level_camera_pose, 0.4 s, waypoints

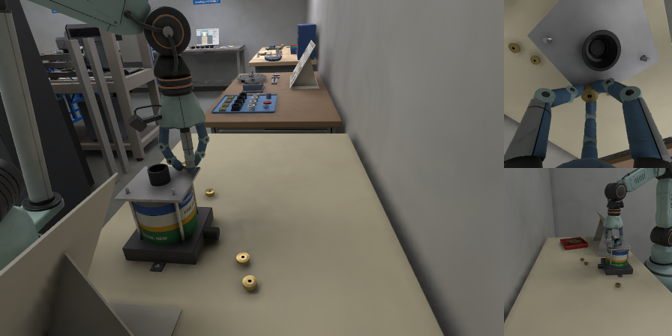R -145 264 527, -1 100 0, -32 0 95, 19, tips 0 -15 145, 19 5 145, -12 13 145. Base. Camera 431, -2 47 88, 100 5 0
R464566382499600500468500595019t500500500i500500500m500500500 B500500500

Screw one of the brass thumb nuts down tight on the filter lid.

R464566382500600500560500580004t500518490i466495480m523481482
